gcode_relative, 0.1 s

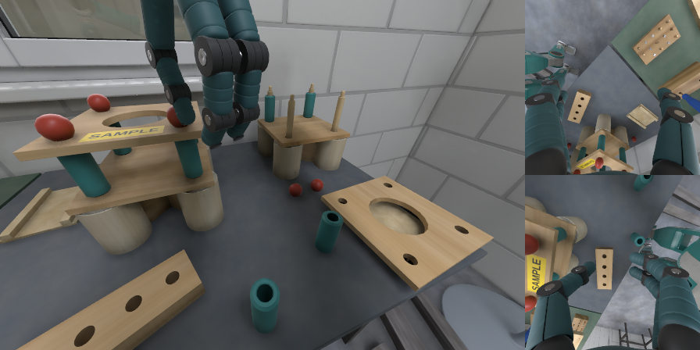R 324 -129 261, 0 0 -100, -100 -5 0, 48, tips 0 -33 146, 12 32 147, -12 32 147. L 428 331 295, 0 0 -100, 94 34 0, 126, tips 0 75 146, 12 -74 147, -12 -74 147. Base. Head -43 34. Camera 172 -61 305, 60 -56 -57, -68 -73 0

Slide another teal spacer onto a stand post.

T1 G91 G1 X0.0 Y0.0 Z0.0 A0.0 B0.0 C0.0 S48.3
M100 (base) -21.7 8.4 -1.4
